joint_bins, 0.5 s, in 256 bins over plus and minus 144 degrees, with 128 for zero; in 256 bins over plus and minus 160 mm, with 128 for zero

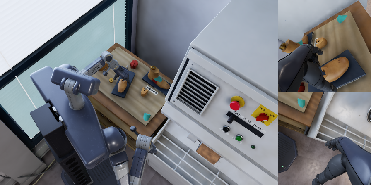R joints 102 69 -83 144 75 -101 38, 223 -270 238, -42 0 -91, 91 0 -42, 96, tips 15 -12 123, 21 106 124, 4 106 125, -13 107 122, -28 104 102. L joints 70 31 -63 93 58 -85 -55, 451 253 101, 0 1 -100, -56 83 1, 71, tips 15 12 123, 16 -106 124, 6 -44 77, -10 -39 71, -22 -39 62. Torso joints 585. Base. Camera -112 -570 1666, 33 38 -86, 81 -59 6

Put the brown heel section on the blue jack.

128 128 128 128 128 128 128 255 128 128 128 128 128 128 128 128 128 128 128 128 128 128 128 127 128 129 129 127 128 131 192 128 128 128 128 128 128 128 128 128 128 127 124 129 129 127 128 128 128 128
